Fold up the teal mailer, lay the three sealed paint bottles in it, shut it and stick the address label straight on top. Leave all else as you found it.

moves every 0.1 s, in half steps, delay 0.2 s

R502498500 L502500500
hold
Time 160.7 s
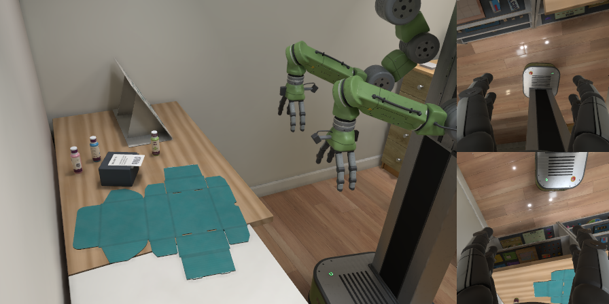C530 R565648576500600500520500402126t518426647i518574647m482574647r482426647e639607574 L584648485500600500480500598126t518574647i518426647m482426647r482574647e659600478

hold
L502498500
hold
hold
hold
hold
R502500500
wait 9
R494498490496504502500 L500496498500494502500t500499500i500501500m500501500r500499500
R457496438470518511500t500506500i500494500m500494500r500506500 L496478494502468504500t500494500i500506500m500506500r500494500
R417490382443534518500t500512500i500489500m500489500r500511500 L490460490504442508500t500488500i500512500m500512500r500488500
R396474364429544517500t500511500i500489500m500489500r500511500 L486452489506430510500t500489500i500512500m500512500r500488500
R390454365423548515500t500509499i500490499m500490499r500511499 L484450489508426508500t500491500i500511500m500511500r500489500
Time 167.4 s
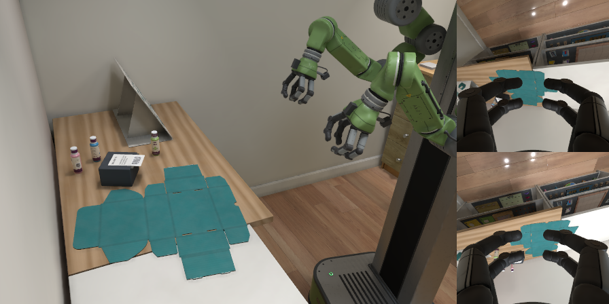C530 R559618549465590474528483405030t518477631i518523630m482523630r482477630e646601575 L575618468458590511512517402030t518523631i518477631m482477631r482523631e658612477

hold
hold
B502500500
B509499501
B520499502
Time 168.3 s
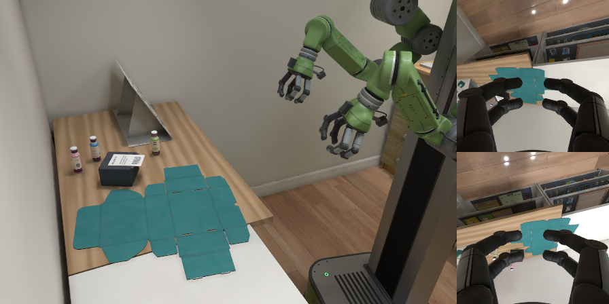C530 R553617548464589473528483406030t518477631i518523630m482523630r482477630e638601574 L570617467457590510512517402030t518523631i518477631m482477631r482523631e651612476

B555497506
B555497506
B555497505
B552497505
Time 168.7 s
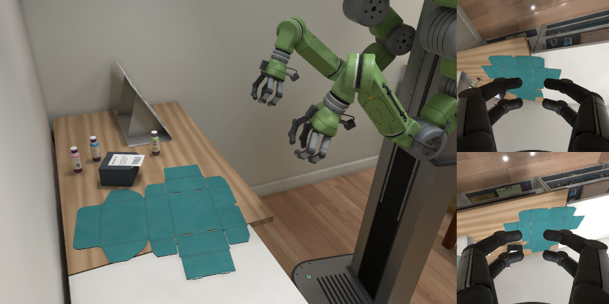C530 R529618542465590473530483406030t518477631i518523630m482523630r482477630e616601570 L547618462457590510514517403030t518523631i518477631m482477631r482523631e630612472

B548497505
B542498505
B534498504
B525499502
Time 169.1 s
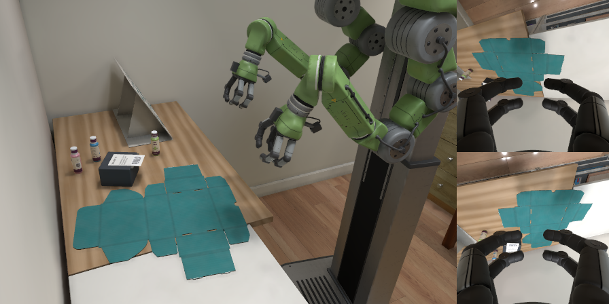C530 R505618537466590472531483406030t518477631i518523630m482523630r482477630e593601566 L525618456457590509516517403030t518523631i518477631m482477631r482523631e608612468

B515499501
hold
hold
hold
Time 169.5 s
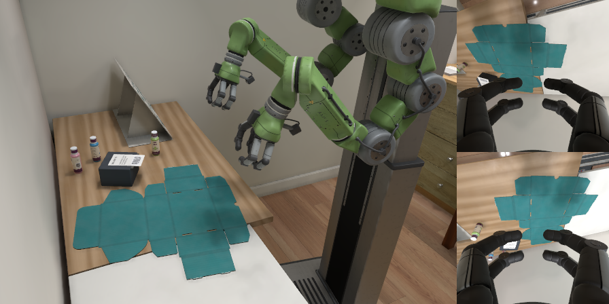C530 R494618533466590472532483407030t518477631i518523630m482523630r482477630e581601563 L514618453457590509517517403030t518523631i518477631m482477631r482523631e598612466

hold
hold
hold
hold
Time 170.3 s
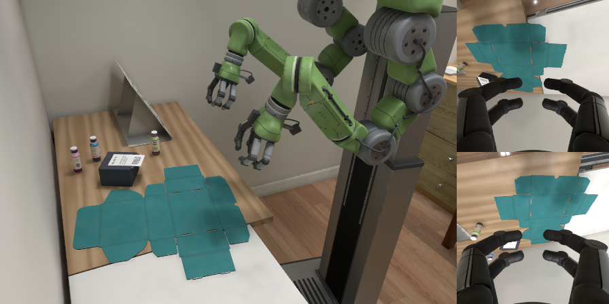C530 R494618534466590472532483407030t518477631i518523630m482523630r482477630e581601563 L514618453457590509517517403030t518523631i518477631m482477631r482523631e597612466

R500508500e500508500 L500508500e500508500
R500518500e500520500 L500518500e500520500
R500530500e500532500 L500530500e500532500
R500540500e500540500 L500540500e500540500
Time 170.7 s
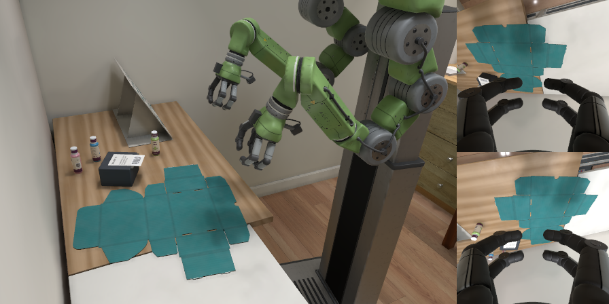C530 R494619534466590472532483407030t518477631i518523630m482523630r482477630e581602563 L515619454457590509517517403030t518523631i518477631m482477631r482523631e597612466

R502550500e502546500 L502550500e502546500
R504552500e504548500 L502552502e504550500
R502548500e502546500 L502548500e502548500
R502542500e500544500 L502542500e500544500
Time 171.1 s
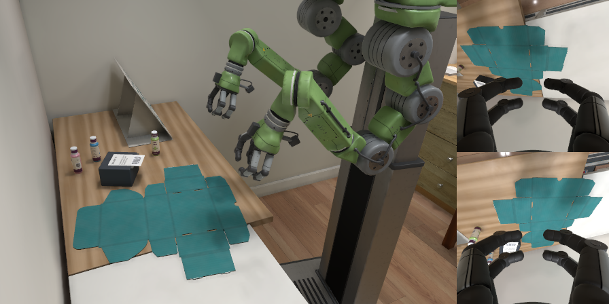C530 R494628534466590472532483407030t518477631i518523630m482523630r482477630e581610563 L514628453457590509517517403030t518523631i518477631m482477631r482523631e598621466

R502540500e500544500 L502540500e500542500
R502540500e500542500 L502540500e500542500
R502542500e500542500 L502542500e500542500
R502540500e500542500 L502540500e500542500
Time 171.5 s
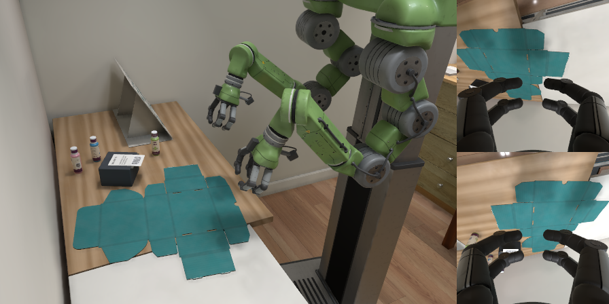C530 R494638534466590472532483407030t518477631i518523630m482523630r482477630e581620563 L515638453457590509517517403030t518523631i518477631m482477631r482523631e598631466

R500542502e500542500 L502542500e500544500
R500542502e500544500 L502544500e500544500
R502542500e500544500 L502542500e500542500
R502540500e500544500 L502540502e500542500
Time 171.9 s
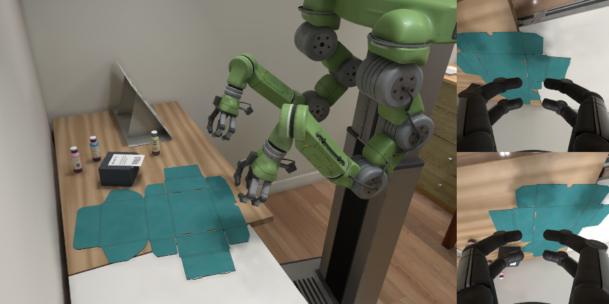C530 R494647534466590472532483407030t518477631i518523630m482523630r482477630e581630563 L515647453457590509517517403030t518523631i518477631m482477631r482523631e598640466

R502542500e500542500 L502540502e498542500
R502538500e498540500 L502538500e498540500
R502528500e496536500 L500528500e496534498
R502516500e496522500 L500516500e494522497
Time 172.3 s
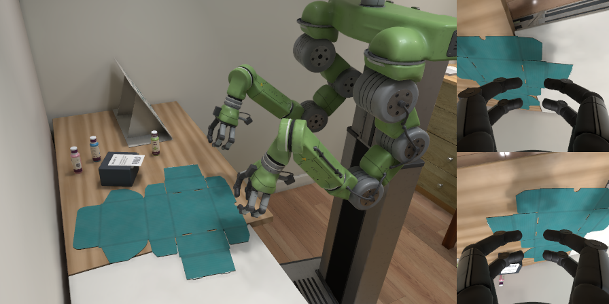C530 R494657534466590472532483407030t518477631i518523630m482523630r482477630e581639563 L515657454457590509517517403030t518523631i518477631m482477631r482523631e598650466

Le496510500
hold
hold
R495542506503500484500 L497542506503500484500
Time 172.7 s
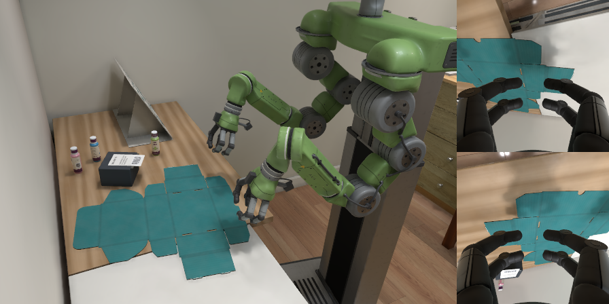C530 R494661534466590472532483407030t518477631i518523630m482523630r482477630e581644563 L514661454457590509517517403030t518523631i518477631m482477631r482523631e597655466

R489582511507500468500 L493582511509500469500
R485592513509500463500 L489592511509498465500
R485582511509500465500 L489584509509498465500
R492568505509500467500 L494570503509500465500
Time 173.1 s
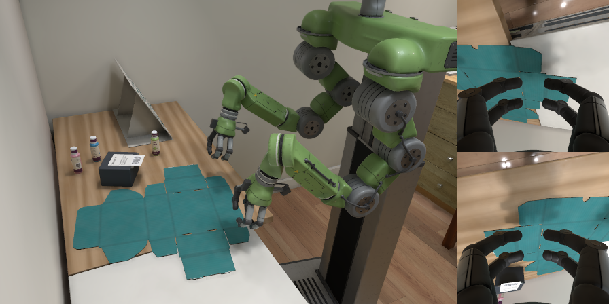C530 R494670535477594474530482406030t518477631i518523630m482523630r482477630e576644562 L514670455468594511519518403030t518523631i518477631m482477631r482523631e595655465

R498552502509500471500 L500552500509500471500
R502536500506500482500 L502534500506500482500
R504524500 L504524500
R504520502500500500500 L504520500
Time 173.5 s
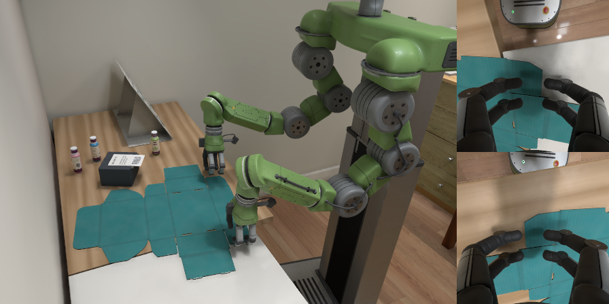C530 R492687536504598481525481405030t518477631i518523630m482523630r482477630e563643560 L513687456494598518524519405030t518523631i518477631m482477631r482523631e586653463

R502518500 L502518500
R500512500 L500512500
hold
Rt500499501r500499501 L502504502500500500500
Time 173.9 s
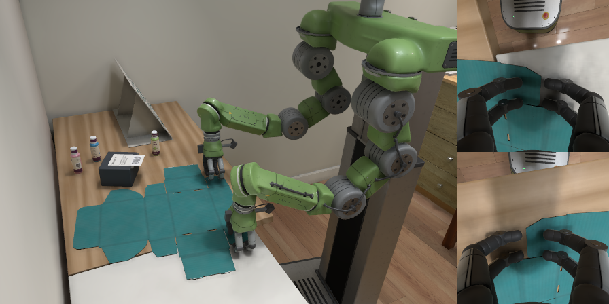C530 R492691536505598481525481405030t518478630i518523630m482523630r482478630e564645560 L513690456495598519525519405030t518523630i518477631m482477631r482523630e586655463

hold
R502504498t500498501
R503504492 L499504508t500501502
R505504486t500498501 L497504514r500501502
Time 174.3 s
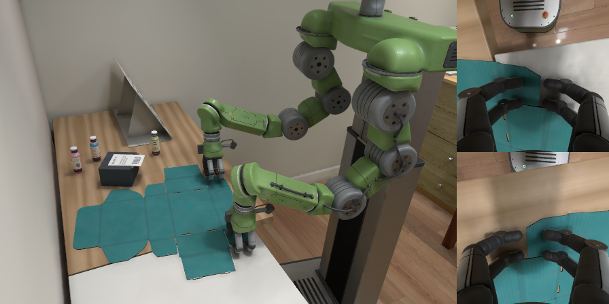C530 R492691536504598482525481405029t518478630i518523630m482523630r482478630e564645560 L513691456495598518525519405030t518522630i518477631m482477631r482523630e586655463

R506502482t500499502r500499501 L496502518
R506500480e500504498 L496500518t500501502e502492502
R506484482r500499501 L497484516
R506466482r500502500 L497466516
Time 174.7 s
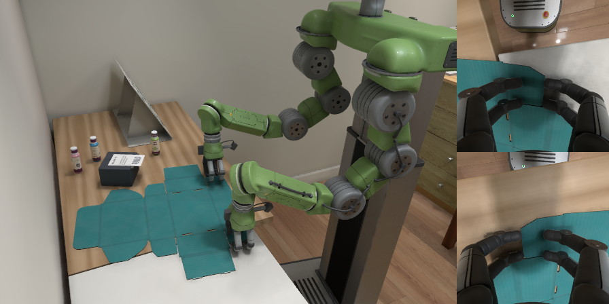C530 R492690534504598482525482405031t518476630i518523630m482523630r482477630e564645560 L513690458495598518525518405031t518524631i518477631m482477631r482523631e586655463

R508456481496500498500t500506497i500498499m500498499r500506497 L496456520504500500500t500495498r500495498
R510454475494500497500t500512495i500491497m500491497r500513494 L498452528506500503500t500499498i500507497m500507497r500489495
R513458467490500497500t500517492i500485493m500485493r500520490 L497458536510500503500t500492496i500515493m500515493r500479490
R516466459488500497500t500512496i500492497m500492497r500514495 L494466542512502503500t500495498i500510496m500510496r500484493
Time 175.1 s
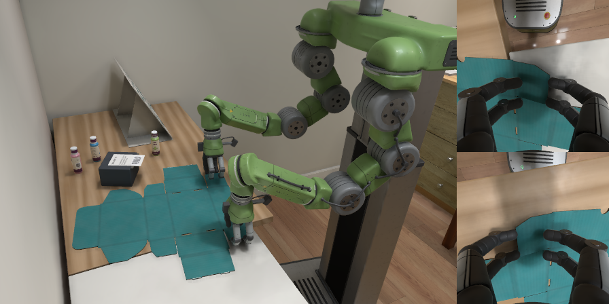C530 R493684532504598482524481405037t518470633i518523630m482523630r482471633e563642559 L512685460495598518525518405037t518530634i518477631m482477631r482530633e585650463

R516480455488500495500t500503501i500501501m500501501r500504501 L492478545514502501500t500501500i500501500m500500501r500491497
R514486455488500497500t500498504r500499504 L492488547514500501500t500500501i500495503r500498501
R514492455488500497500t500499503i500502502m500502502r500498503 L492494549514500503500t500497501i500490504m500490504r500507504
R514500455488500497500t500498503i500502501m500502501 L489502551512500503500t500496503i500492503r500507503
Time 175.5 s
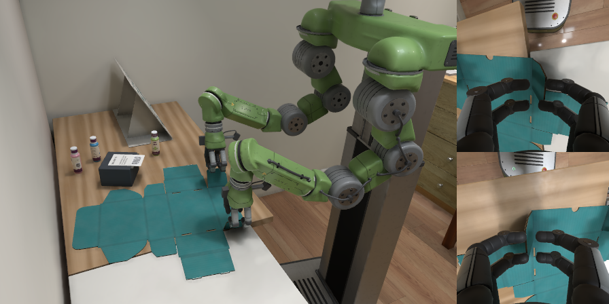C530 R495676524506597476524475406013t518484626i518513626m482513626r482485625e561639559 L510676467493597524524525406022t518525628i518487626m482487626r482516627e583646464

R514510457488500497500t500498502i500501500m500501500 L492512547512498503500t500498505r500509505
R514516457488500497500t500496503i500503501m500503501r500497502 L492520543512498503500t500501506r500510506
R511526463490500497500t500496502i500503501m500503501r500496502 L493526537510500503500t500502503r500508504
R509532471t500495502i500506502m500506502r500491504 L493530530r500501500
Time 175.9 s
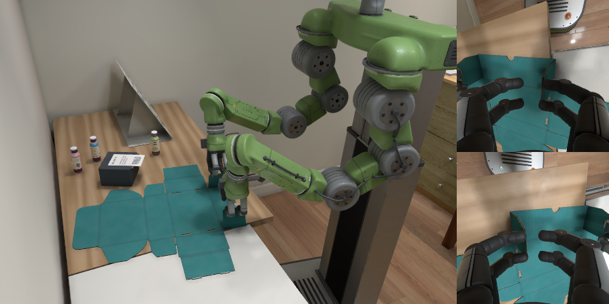C530 R497675515508595468524467408017t518484628i518516629m482516629r482484628e561642558 L507675477492595531524532408027t518521629i518478630m482478630r482519628e581650465

R508536479496500500500r500491503 L496534522504500500500t500501499r500498498
R507534487r500492502 L499534516
R505530492r500495501 L501530508r500498499
R502526496r500497501 L502526504
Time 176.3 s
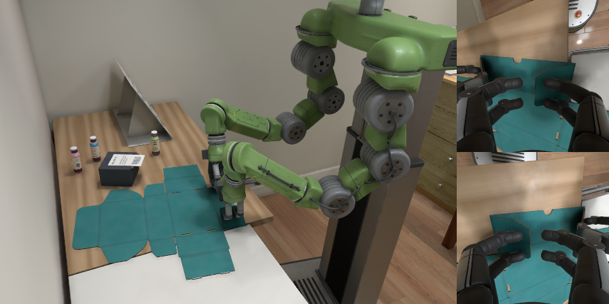C530 R499682508509593464523463410028t518478631i518521630m482521630r482478631e561648557 L506682484491593536523537410029t518522632i518477630m482477630r482525631e581657465

R502520498 L502520504t500501500
R502514498502500500500i500501500m500501500r500499501 L502512502498500500500
R502494502512500503500r500500501 L502494496488500497500
R499476510520500504500t500503500i500498500m500498500r500501501 L505476490480500494500t500498501i500502501m500502501r500498501
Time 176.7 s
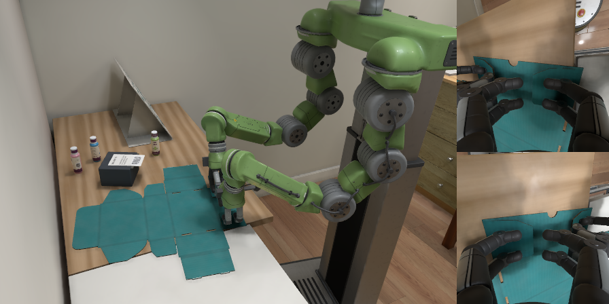C530 R499687507509592463523462410029t518477631i518522630m482522630r482475630e562650557 L505687485491593537523538410029t518523630i518478630m482478630r482523630e582659466

R496464522524500506500t500505500i500495500m500495500r500505500 L506464480476500496500t500495500i500505500m500505500r500496500
R495466534526500506500 L511466469474500494500r500495500
R492478541524498506500t500503500i500495500m500495500r500506499 L516478459476500494500t500496500i500505500m500505500r500495500
R492492543520498506500t500502500i500495500m500495500r500505500 L514490455480500496500i500505500m500505500r500495500
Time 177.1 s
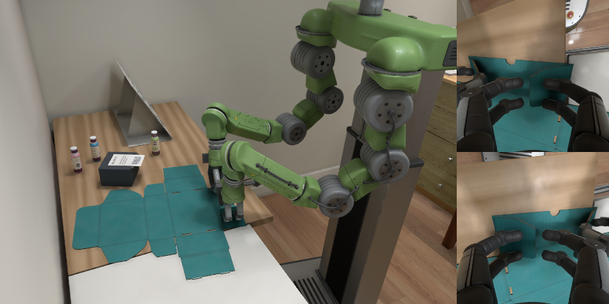C530 R498683510506596474524474406025t518480631i518521630m482521630r482476631e561647556 L506683482493596525524526407025t518521631i518479631m482479631r482521631e580655466

R490502545514500503500t500502500i500495500m500495500r500505500 L512502455488500497500t500498500i500505500m500505500r500495500
R490506541t500503500i500495500m500495500r500505500 L512506459492500497500t500497500i500505500m500505500r500495500
R494504526504500500500t500503500i500495500m500495500r500505500 L508504475t500496500i500505500m500505500r500495500
Rt500504500i500495500m500495500r500505500 Lt500496500i500505500m500505500r500495500
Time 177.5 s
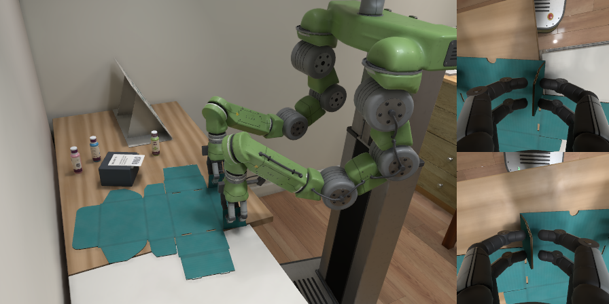C530 R496681520503599488525488404016t518483631i518515630m482515630r482483631e562642556 L509681472497599512525512404015t518517631i518485631m482485631r482515630e581649466

R502500502t500504500i500495500m500495500r500505500 Lt500496500i500505500m500505500r500495500
Rt500504500i500495500m500495500r500505500 Lt500496500i500505500m500505500r500495500
Rt500504500i500495500m500495500r500505500 Lt500496500i500505500m500505500r500495500
Rt500504500r500503500 Lt500495500i500500499m500501500r500500499
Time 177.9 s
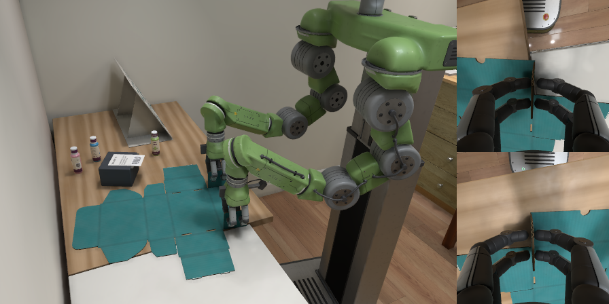C530 R495682523503599490525490404006t518487631i518509631m482509631r482488631e562642557 L510681469497599510525511404005t518512631i518491631m482491631r482510631e582649466

Rt500502500i500500499m500500499r500500499 Lt500498499m500500499r500500499
R504500498t500504497i500492495m500492495r500509495 L502500498t500496496i500509494m500509494r500491494
R511500489t500509493i500485489m500485489r500516489 L511500489t500492493i500517489m500517489r500483490
R518498481i500486491m500486491r500515491 L518500481t500492494i500515491m500515490r500485491
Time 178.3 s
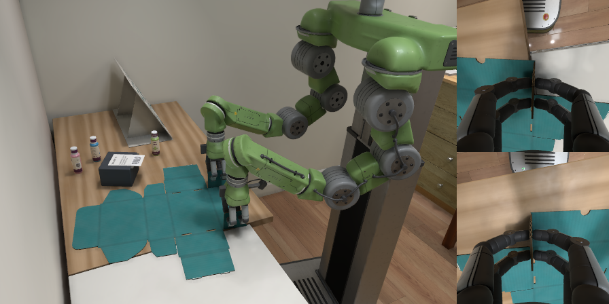C530 R495681523503599490525490404000t518490632i518506631m482506631r482490632e562642557 L510681469497599510525510404001t518508631i518492631m482492631r482509631e582649466

R515498487t500502499i500496498m500496498r500505498 L515498487t500497499i500504498m500504498r500495498
R507498495t500498501i500502501m500502501r500499501 Lt500501501i500497501m500498501r500501501
Rt500497501i500503501m500503501r500497501 Lt500502501i500496501m500497501r500503501
Ri500503500m500503500r500497500 L500500500t500503500i500496500m500496500r500503500
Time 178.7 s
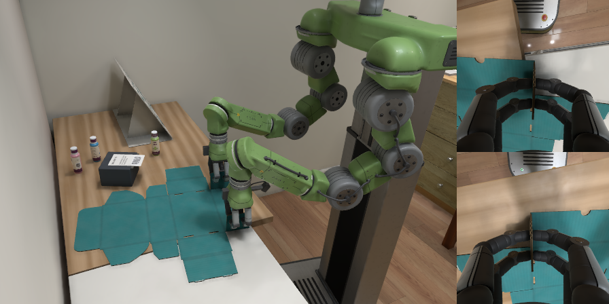C530 R498682520503599490525490404000t518491630i518506630m482505630r482491631e563642557 L512681466497599510525511404000t518508630i518494630m482494630r482508630e585648465

Rt500497500i500503500m500503500r500497500 Lt500503500i500496500m500496500r500504500
Rt500494500i500508500m500508500r500494500 Lt500506500i500494500m500493500r500506500
Rt500490500i500512500m500512500r500490500 Lt500511501i500489500m500489500r500511500
Rt500490501i500513500m500513500r500490500 Lt500511501i500489500m500489500r500510500
